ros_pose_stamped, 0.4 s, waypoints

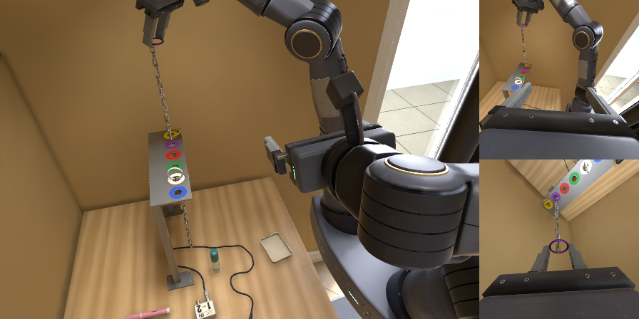R 474 -445 1406, 32 -30 -90, 68 73 0, 38. L 315 15 1381, -17 -93 -33, -98 14 12, 110. Base. Camera 525 344 1645, -23 -75 -63, -95 32 -4
right_pose: {position: {x: 0.4740, y: -0.4451, z: 1.4060}, orientation: {x: 0.358, y: 0.906, z: -0.082, w: 0.211}}
right_gripper: {position: 0.0379}
left_pose: {position: {x: 0.3152, y: 0.0149, z: 1.3807}, orientation: {x: 0.559, y: -0.592, z: 0.343, w: 0.469}}
left_gripper: {position: 0.1100}
base: {forward: 0.0000, left: 0.0000, turn_left: 0.000}

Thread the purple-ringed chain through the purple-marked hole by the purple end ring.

right_pose: {position: {x: 0.4746, y: -0.4450, z: 1.3993}, orientation: {x: 0.358, y: 0.906, z: -0.082, w: 0.211}}
right_gripper: {position: 0.0280}
left_pose: {position: {x: 0.3151, y: 0.0150, z: 1.3807}, orientation: {x: 0.558, y: -0.592, z: 0.343, w: 0.468}}
